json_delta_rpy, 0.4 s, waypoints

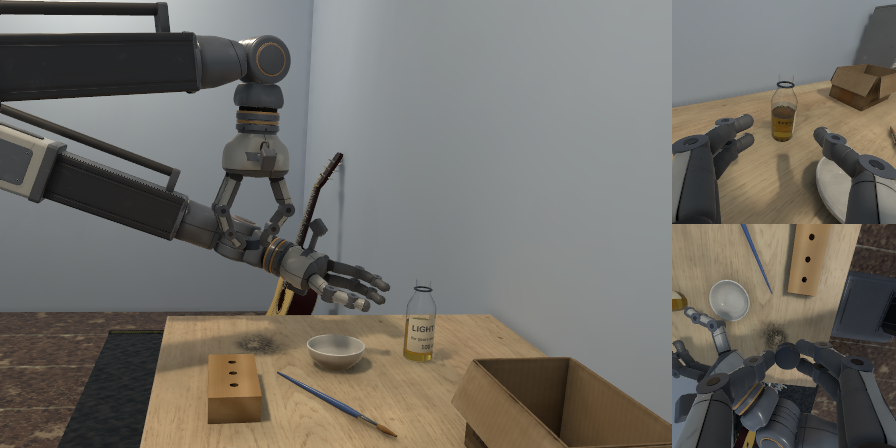R 626 58 178, 0 0 -100, -98 -18 0, 20, tips 0 -17 144, 12 20 146, -12 20 146. L 810 81 82, 81 -52 -26, -54 -84 1, 65, tips 0 42 145, 12 -41 146, -12 -41 146. Camera 562 -820 350, 20 97 -17, 98 -19 6

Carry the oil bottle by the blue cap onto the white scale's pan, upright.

{"right": {"position": {"x": -0.1, "y": 0.2, "z": -0.1}, "rotation": {"roll": -0.1, "pitch": 0.1, "yaw": 0.0}, "grip": 0.05, "thumb": {"thumb_x": 0.0, "thumb_y": 1.9, "thumb_z": -0.5}, "index": {"index_x": 0.0, "index_y": -2.1, "index_z": -0.5}, "middle": {"middle_x": 0.0, "middle_y": -2.6, "middle_z": -0.8}}, "left": {"position": {"x": 11.5, "y": -10.1, "z": -3.7}, "rotation": {"roll": 0.0, "pitch": 0.0, "yaw": -0.1}, "thumb": {"thumb_x": 0.0, "thumb_y": -0.5, "thumb_z": 0.0}, "index": {"index_x": 0.0, "index_y": -0.4, "index_z": 0.0}, "middle": {"middle_x": 0.0, "middle_y": -0.4, "middle_z": 0.0}}}
